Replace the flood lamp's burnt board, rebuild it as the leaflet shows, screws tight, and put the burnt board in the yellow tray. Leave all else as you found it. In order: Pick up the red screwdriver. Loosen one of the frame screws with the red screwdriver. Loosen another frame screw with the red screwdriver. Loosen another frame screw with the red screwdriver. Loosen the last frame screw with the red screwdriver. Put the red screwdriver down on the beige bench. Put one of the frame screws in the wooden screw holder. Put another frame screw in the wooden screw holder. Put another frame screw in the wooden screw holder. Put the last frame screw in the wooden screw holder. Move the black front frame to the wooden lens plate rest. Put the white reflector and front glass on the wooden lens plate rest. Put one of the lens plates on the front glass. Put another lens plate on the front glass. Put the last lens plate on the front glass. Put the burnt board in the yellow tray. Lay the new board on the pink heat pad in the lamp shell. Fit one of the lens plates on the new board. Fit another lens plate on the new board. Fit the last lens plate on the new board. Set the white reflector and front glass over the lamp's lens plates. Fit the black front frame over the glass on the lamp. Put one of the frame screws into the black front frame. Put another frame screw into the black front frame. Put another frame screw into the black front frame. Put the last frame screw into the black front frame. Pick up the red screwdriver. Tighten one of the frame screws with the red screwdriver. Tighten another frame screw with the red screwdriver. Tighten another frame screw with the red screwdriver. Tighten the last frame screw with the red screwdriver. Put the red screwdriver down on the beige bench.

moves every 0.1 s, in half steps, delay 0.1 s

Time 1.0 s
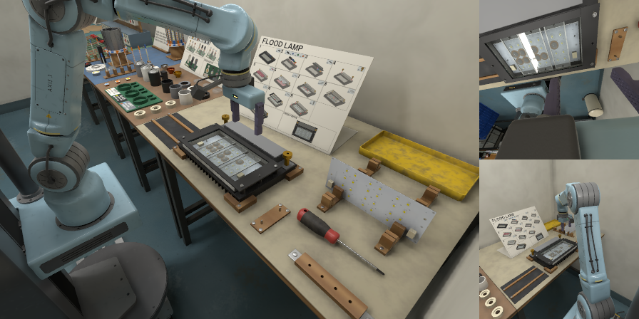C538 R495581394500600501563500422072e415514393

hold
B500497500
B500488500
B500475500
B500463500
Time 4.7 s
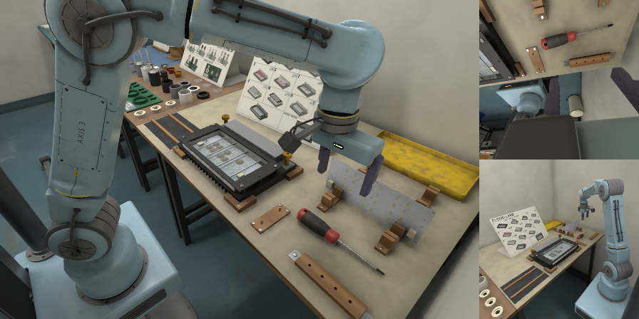C538 R536580343500600497568498427072e456514341

R492530505471448502500
R490534505469444503500
R490536505467444503500
R490538503467444503474
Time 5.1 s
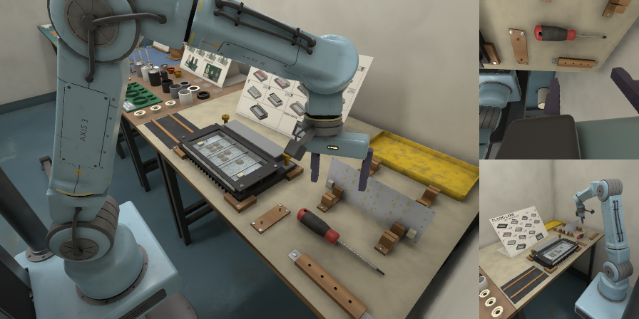C538 R533587344504597475591486461072e455514344

R490538503468444501500
R492540505467442503500
R491540507467444503500
R493542506468444501500
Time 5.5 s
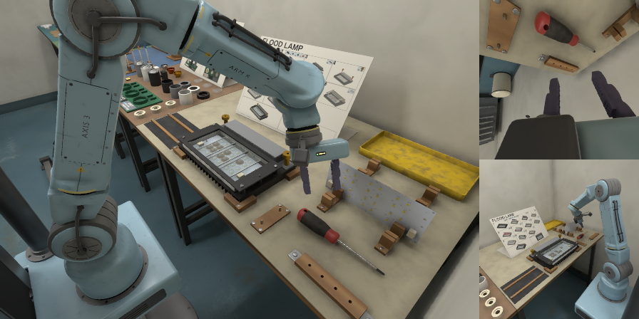C538 R531596345517588456598484507046e453513348

R491544507468444501500
R493546508469444503500
R495548509471448504500
R495550509474452501500
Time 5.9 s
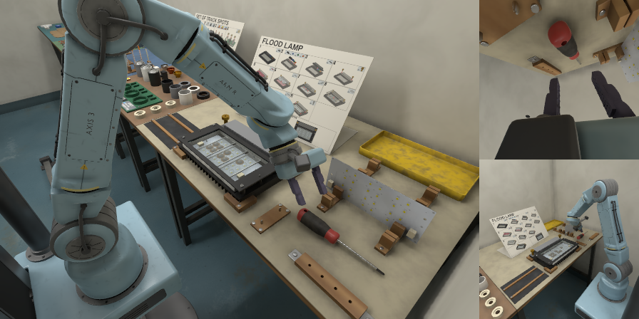C538 R530606346537577448586492550046e453514352

R495540507481468499500
R497528503491484501500
R499514502497492501500
R498504499
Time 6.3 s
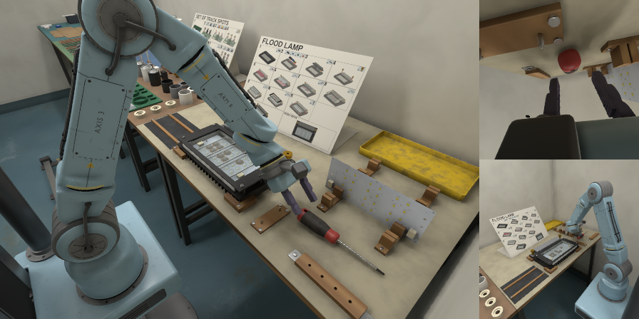C538 R529614348548571448574500568046e455515356

hold
hold
R507508492498502499500
R515520482
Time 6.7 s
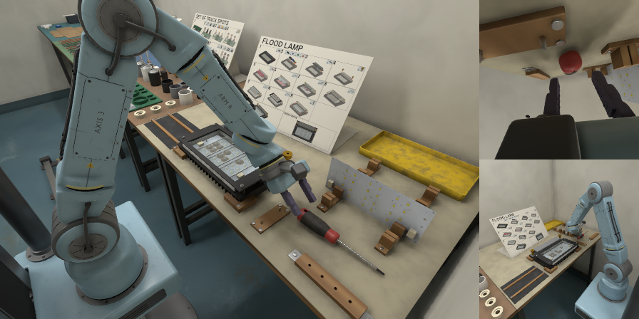C538 R529614347548571448573500568046e455515356

R520530475500502500500
R522534474
R521526484
R515514495
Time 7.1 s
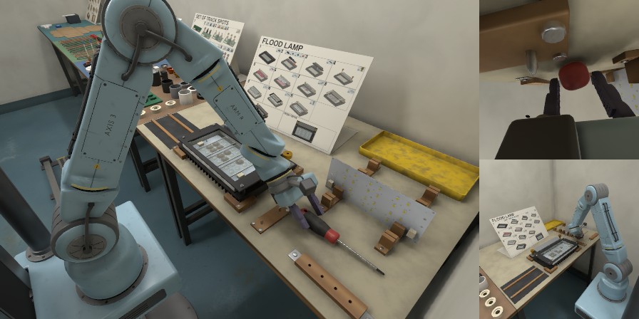C538 R534621342547571447574500567046e462519357

R506504500
hold
R500500500
R500500500500500500460
R500500500500500500460
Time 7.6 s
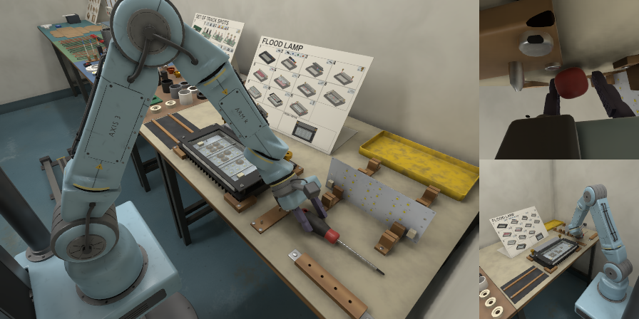C538 R535622342547571448574500567046e464520358

R500500500500500500460
R500500500500500500462
hold
hold
